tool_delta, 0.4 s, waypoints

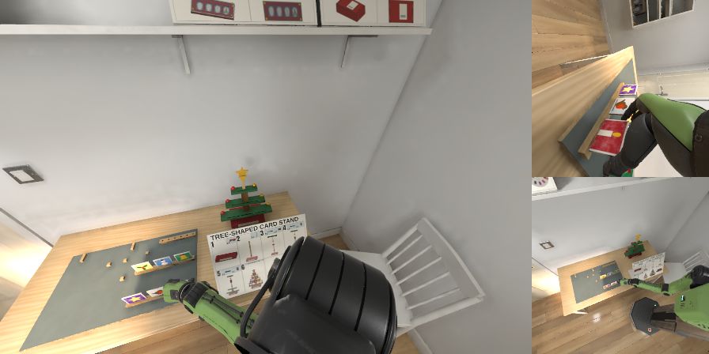R -357 813 298, -20 70 68, -96 0 -28, 52, tips 15 1 125, 15 92 125, 6 43 74, -10 40 66. Base. Head -60 39. Camera 882, 0 63 78, 100 0 0

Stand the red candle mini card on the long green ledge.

R503500502500501500499t500500500i500499500m500500500r500500500 B500500500 E500500
